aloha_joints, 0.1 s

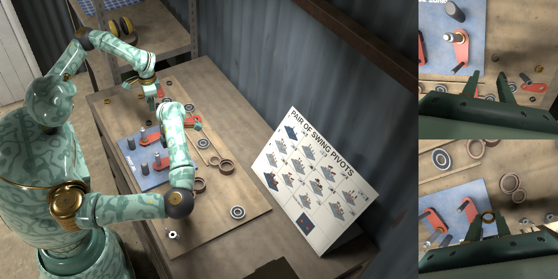R joints 109 31 -76 106 -130 133 27, 474 -117 141, 0 0 -100, 0 -100 0, 29. L joints 128 40 -101 106 146 -109 92, 484 171 143, -1 -1 -100, 13 99 -1, 39. Torso joints 229. Base. Camera 207 -960 1233, 28 59 -75, 90 -44 -1
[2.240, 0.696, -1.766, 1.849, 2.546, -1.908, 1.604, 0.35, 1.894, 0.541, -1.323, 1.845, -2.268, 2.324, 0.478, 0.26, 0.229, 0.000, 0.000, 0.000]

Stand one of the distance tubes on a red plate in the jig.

[2.168, 0.752, -1.768, 1.756, 2.473, -1.929, 1.474, 0.35, 1.879, 0.432, -1.255, 1.891, -2.288, 2.400, 0.793, 0.18, 0.229, 0.000, 0.000, 0.000]
